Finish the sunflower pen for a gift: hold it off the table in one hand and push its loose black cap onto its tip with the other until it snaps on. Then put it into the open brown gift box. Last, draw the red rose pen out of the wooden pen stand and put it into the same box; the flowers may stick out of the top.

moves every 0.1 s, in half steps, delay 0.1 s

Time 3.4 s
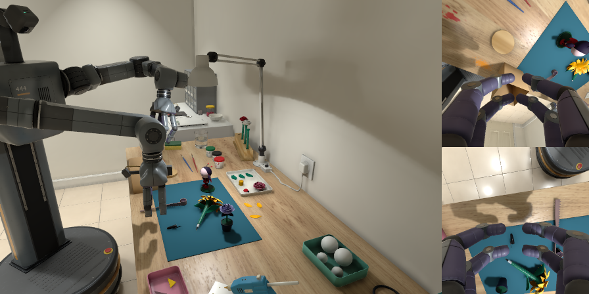C521 R450636442499600500479500598025t522477656i522521656m478521656r478479656e347546419 L439608526493595469579486440012t522520674i522489672m478489672r478511672e396539638

R512520499500494500500t500503498i500491496m500491496r500509496 L547530408496488500500i500488504m500488504
R512520499t500501499i500497499m500497499r500503499e511506515 L551530408496490500500
R512518501500496500500t500505499i500494498m500494498r500506498 L553530408498492500500
R510516501500496498500t500500501i500505502m500505502r500495502 L556526410498492498500e543496409
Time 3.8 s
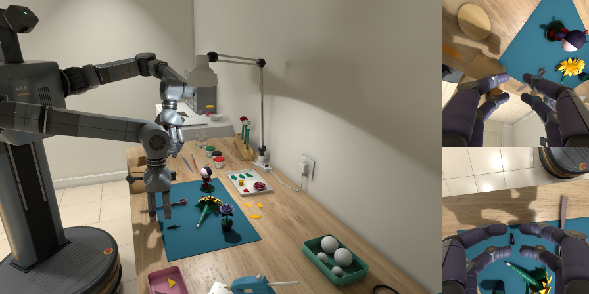C521 R452640442500600500475500597018t522479654i522516654m478516654r478484654e350548422 L449615505494594467584487448026t522523676i522478676m478478676r478522676e408536619

R508514499500498498500i500505502m500505502r500495502 L556524410496492498500m500499500e537498407
R504512500500498500500 L558524410496494498500
R502510500t500500501 L560524411498494498500
R502510500 L562524411498494498500
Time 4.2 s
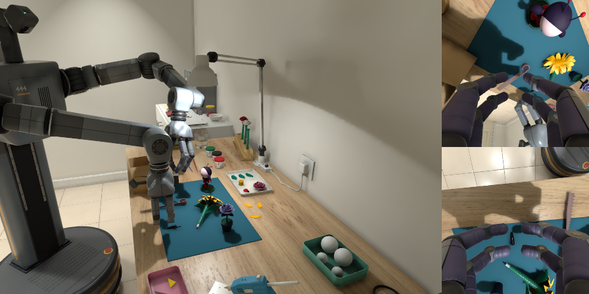C521 R454644442500600500473500596022t522479655i522520656m478520656r478480656e351550424 L461621486495594466587487452027t522523676i522477676m478477676r478523676e416538597

R502508500 L562522411498494498500
R502508500500498500500 L560522411498492498500
R502508500 L558522416498490498500
R502508500 L556522422496488498500
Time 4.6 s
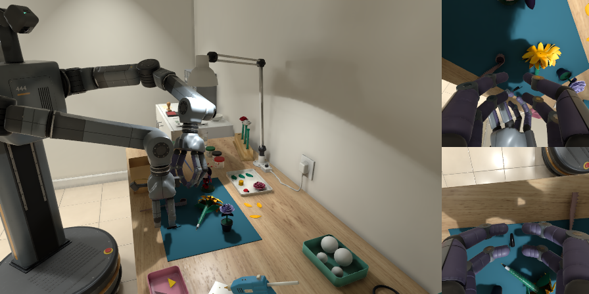C521 R454645442500600500473500596022t522480656i522520656m478520656r478480656e351551424 L473626469495594465589488457027t522523676i522477676m478476676r478523676e418544579

R502506500 L549518432496486498500
R502506502 L533512453496484500500
R500504502 L518504475496486500500
R500502502
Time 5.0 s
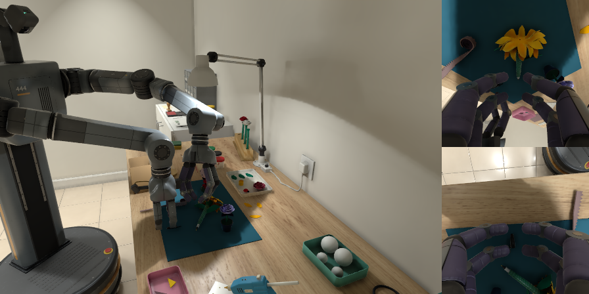C521 R455647442500600500473500596022t522480656i522520656m478520656r478480656e352552425 L483630454498593463594489468027t522523676i522477676m478476676r478523676e416553559

L502498498
hold
hold
hold
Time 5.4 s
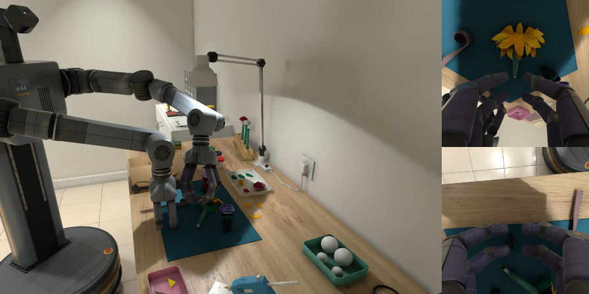C521 R455647442500600500472500596022t522480656i522520656m478520656r478480656e352552425 L483630454499592462594488469027t522523676i522477676m478476676r478523676e416553559

hold
R500502498500498500500
R500506494500496500500
R499508492500496500500
